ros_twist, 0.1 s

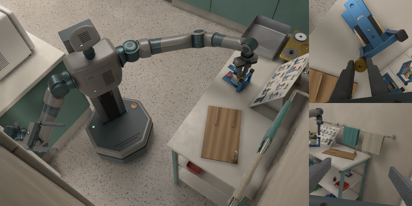R 392 -350 297, 56 82 -8, 83 -56 3, 128. L 526 753 169, 2 -1 -100, 25 97 0, 26. Base. Camera 1214 -120 1551, -49 20 -85, 49 87 -8

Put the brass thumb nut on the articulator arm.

right_twist: {linear: {x: 0.000, y: 0.000, z: 0.000}, angular: {x: 0.00, y: 0.00, z: 0.00}}
right_gripper: {position: 0.128}
left_twist: {linear: {x: -0.127, y: 0.096, z: -0.016}, angular: {x: 0.03, y: 0.01, z: 0.14}}
left_gripper: {position: 0.000}
cmd_vel: {linear: {x: 0.000, y: 0.000}, angular: {z: 0.00}}
